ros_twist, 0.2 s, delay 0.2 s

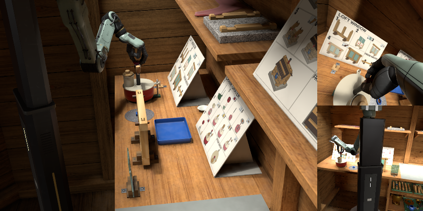R 493 322 223, 1 0 -100, 75 -67 1, 20, tips 31 37 148, 32 73 150, 8 81 151, -14 51 68. Base. Camera -329 -1539 954, 40 80 -44, 88 -47 -4

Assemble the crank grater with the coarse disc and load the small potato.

twist: {linear: {x: -0.093, y: -0.067, z: 0.111}, angular: {x: -0.12, y: -0.25, z: 1.01}}
gripper: {position: 0.050}
thumb: {thumb_x: -0.029, thumb_y: -0.055, thumb_z: 0.002}
index: {index_x: -0.004, index_y: 0.070, index_z: 0.000}
middle: {middle_x: 0.001, middle_y: 0.030, middle_z: -0.003}
ring: {ring_x: 0.000, ring_y: -0.012, ring_z: 0.030}
cmd_vel: {linear: {x: 0.000, y: 0.000}, angular: {z: 0.00}}
